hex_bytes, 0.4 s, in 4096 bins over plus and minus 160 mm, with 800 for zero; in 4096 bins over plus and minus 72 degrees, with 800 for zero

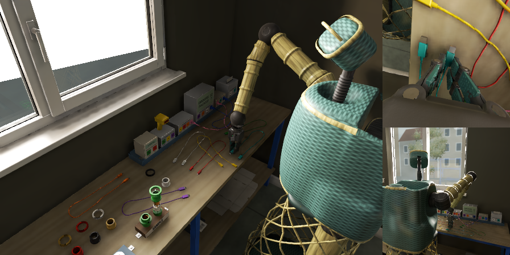R 274 1130 1316, 1 100 0, -77 0 63, 15. Camera 1162, 0 59 81, 100 -1 0

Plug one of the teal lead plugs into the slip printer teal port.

7E88044237FA80389FFFF
